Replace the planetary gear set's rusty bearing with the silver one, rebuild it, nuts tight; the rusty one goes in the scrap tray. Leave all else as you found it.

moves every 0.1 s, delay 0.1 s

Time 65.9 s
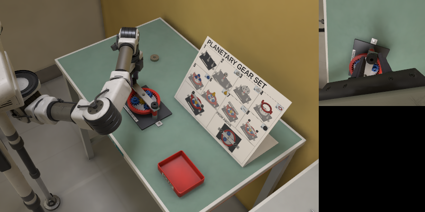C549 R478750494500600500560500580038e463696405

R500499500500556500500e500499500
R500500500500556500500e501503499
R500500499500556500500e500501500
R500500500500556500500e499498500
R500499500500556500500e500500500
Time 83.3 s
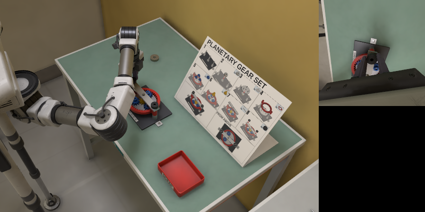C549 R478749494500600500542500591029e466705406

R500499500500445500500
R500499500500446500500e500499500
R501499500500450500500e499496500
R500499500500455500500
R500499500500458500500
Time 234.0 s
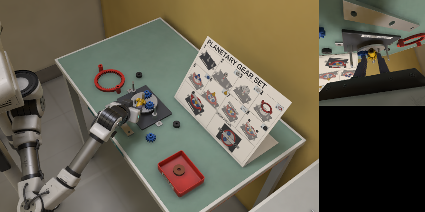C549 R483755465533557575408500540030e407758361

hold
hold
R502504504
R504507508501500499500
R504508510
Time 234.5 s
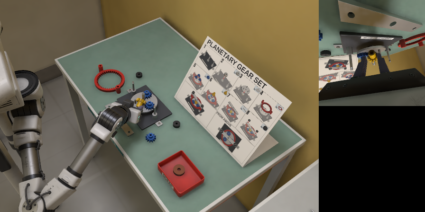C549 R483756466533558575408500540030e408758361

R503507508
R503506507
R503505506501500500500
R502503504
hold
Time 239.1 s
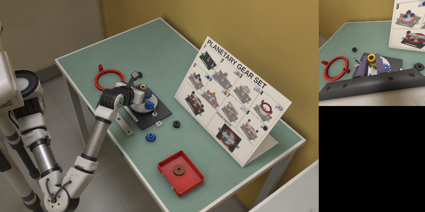C549 R490742478542552574587501450021e426757368

R501502500498507500500
R500504500
R500505500499502500500
R500506500
R500506500
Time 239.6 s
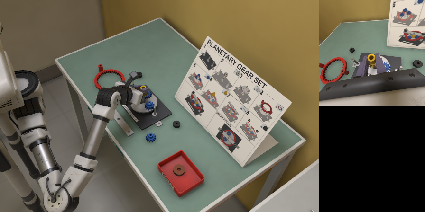C549 R490744478547553570583500444021e426756367

R500506499
R501506500
R501506500
R501506500
R501506500
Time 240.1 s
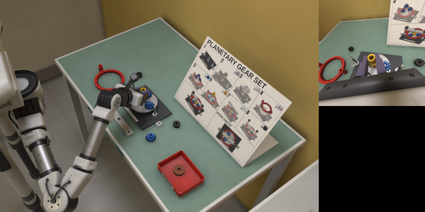C549 R490747478547554570583500444021e424759368

R501506500
R501506500
R501506500
R501506500
R501506500
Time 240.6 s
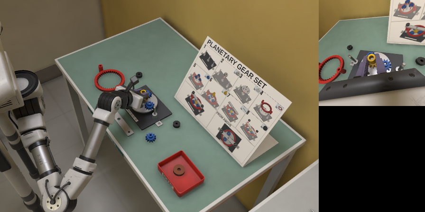C549 R490749478547554570583500444021e423760368

R501506500
R501506500
R501506500
R501506500
R501506500
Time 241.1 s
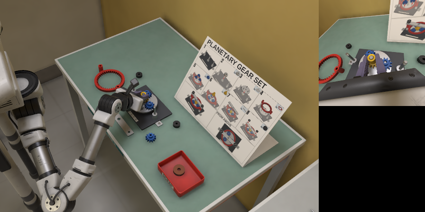C549 R490753478547554570583500444021e422763368

R501506500
R501506500
R501506500
R501504500
hold
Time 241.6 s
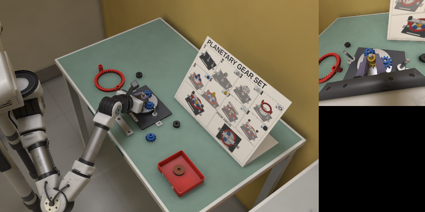C549 R490756478547554570583500444021e420765368

hold
hold
R501501500500497500500
R500500500500493500500
R500499500500490500500
R500499500500488499500
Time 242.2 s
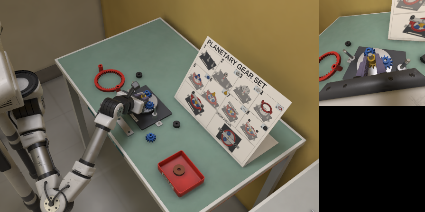C549 R490756478544554572586500448021e420765368

R500499500500487499500
R500500500500488499500
R500500500500489500500
R500500500500491500500
R500500500500495500500
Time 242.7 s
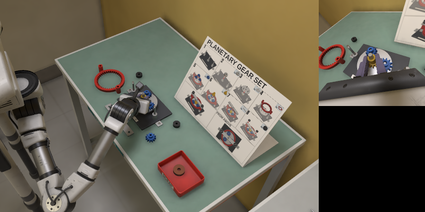C549 R490756478527554580595500468021e422764369

hold
hold
R501500499500500500510
R501500499500500500505
hold
hold
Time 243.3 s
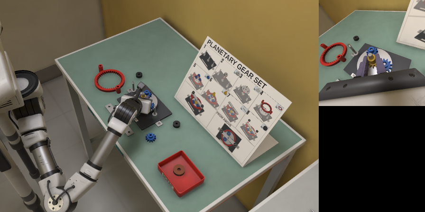C549 R490756478523554581596500472022e423765370

R500500500
hold
hold
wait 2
R498493495
R497485490
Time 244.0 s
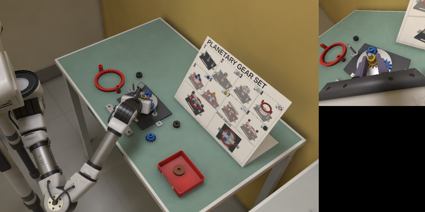C549 R490756478524554581596500472026e423765370

R496478488500501501500
R497475489499504502504
R497472493498508505500
R496471497496513509500
R493479504495518512500
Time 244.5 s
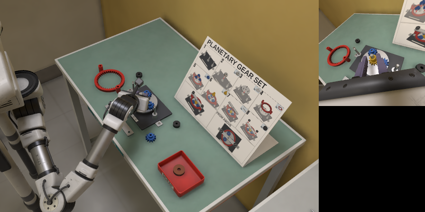C549 R488745473527556579594503466026e423756366

R491490510495521513500
R490498514495521514500
R490501516495521514500
R489502516495522514500
R488502516495522514500
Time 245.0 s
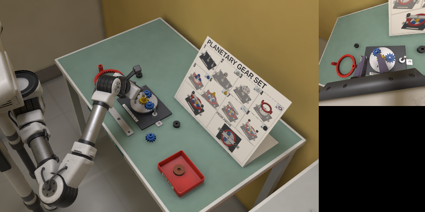C549 R484739478537570562574518436030e430731364

R487503516494522514500
R485503516494522514500
R482504516494522514500
R480504515495522514500
R478504515495522514500
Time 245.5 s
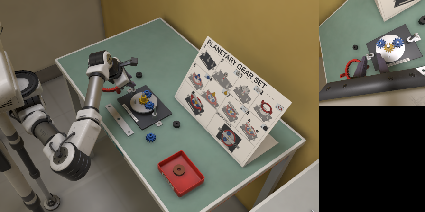C549 R477741486537584539538524411030e443706375

R474505516495522515500e525474537
R469506516494522515500e529485540
R466507516494522514500e530493542
R463507516494522514500e528495543
R461508517495521514500e526500544
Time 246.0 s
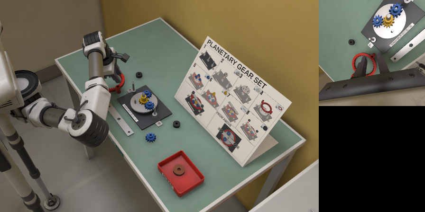C549 R463744495526595518495520402030e456694395

R461512516495521514500e524505543
R465516514495520513500e518503538
R473521511495517511500e513501527
R482525507497513509500
R491526503498509506500
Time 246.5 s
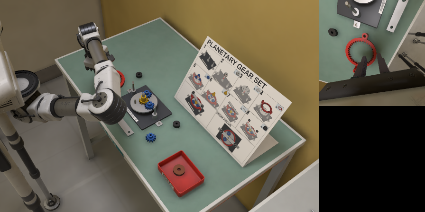C549 R444752503506600502456504410030e467695416

R497524501499506504500
R499515500499503502500
R499505500500501501500
R500500500
hold
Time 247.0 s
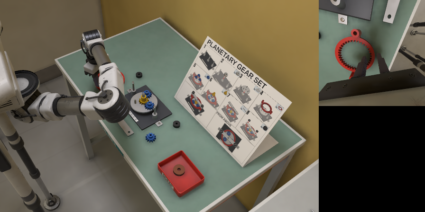C549 R442760503500600500449500414030e468697417

R500501500
R500507500
R501513500
R501516500
R501516500
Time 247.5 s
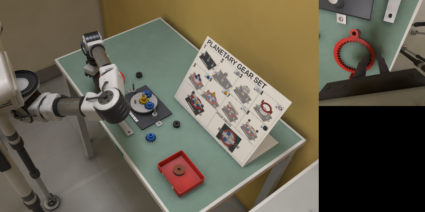C549 R442763503500600500449501414030e469698417

R500516500
R500514500
R500509500
hold
hold
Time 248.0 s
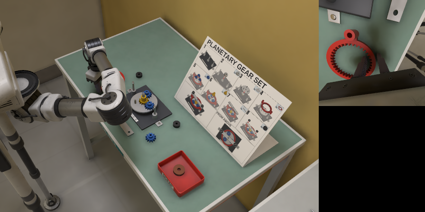C549 R442770503500600500449500414030e470701418

R500499500500500500470
hold
hold
hold
hold
hold
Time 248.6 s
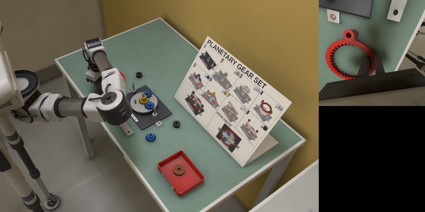C549 R442770503500600500449500414016e470700418

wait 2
R500490500
R502478499e497495495
R506465494
R511458489
R519459482
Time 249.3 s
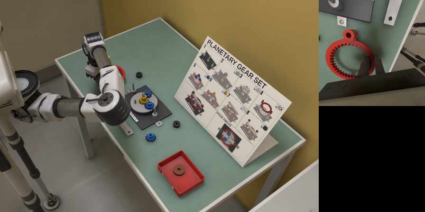C549 R444760502500600500449500414016e468698416

R526465475
R532474470
R535481467e485510465
R536488465
R537492464
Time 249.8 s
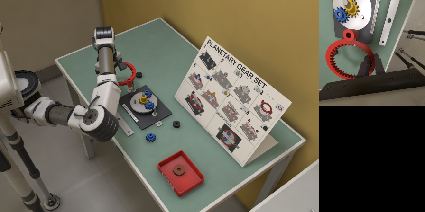C549 R460745485500600500449500414016e459699396

R537494464
R537494465
R536498467e481499478
R533503470e481495481
R523509478
